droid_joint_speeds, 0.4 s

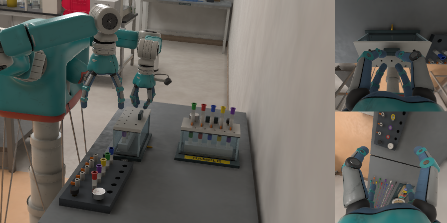R joints 82 107 -56 115 -63 103 -115, 319 -443 1165, 0 1 -100, 85 -53 -1, 119, tips 0 -66 123, 66 0 124, 0 66 123, -66 0 123. L joints 87 20 -66 93 -90 99 42, 377 -13 1003, -5 3 -100, 66 -75 -6, 32, tips 0 22 123, 23 0 123, 0 -23 123, -23 0 123. Torso joints 462. Base. Camera 551 -1518 1555, -5 93 -36, 99 8 8

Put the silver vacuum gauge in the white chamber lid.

[0.00, 0.00, 0.00, 0.00, 0.00, 0.00, 0.00, 0.06, 0.000, 0.000, 0.000, 0.000, 0.000, 0.000, 0.000, 0.000, 0.000, 0.000, 0.000, 0.000, 0.00, 0.00, 0.00, 0.01, 0.00, 0.00, 0.01, 0.74, 0.000, 0.003, 0.000, 0.000, 0.000, 0.000, 0.000, 0.000, 0.000, 0.000, 0.000, 0.000, 0.000, -0.001, 0.000, 0.000]
